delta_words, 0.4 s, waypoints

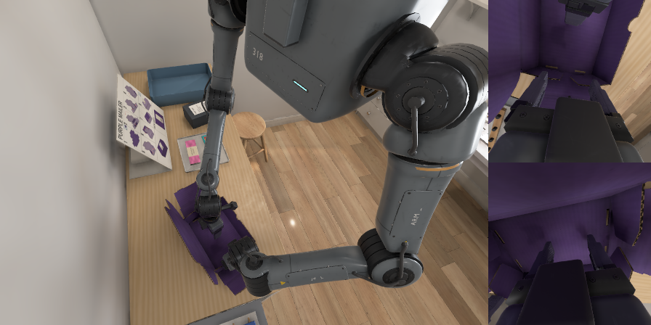R -75 899 314, -1 100 -2, -58 1 81, 66. L 21 845 198, -7 98 19, 81 -5 58, 83. Base. Camera 930, 5 81 58, 100 -6 0

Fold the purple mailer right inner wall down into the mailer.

R left 7 up 90 away 25 tipnear 5 tipleft 7 close 7 L left 7 down 5 near 1 tipnear 1 tipleft 2 open 1 B500500500
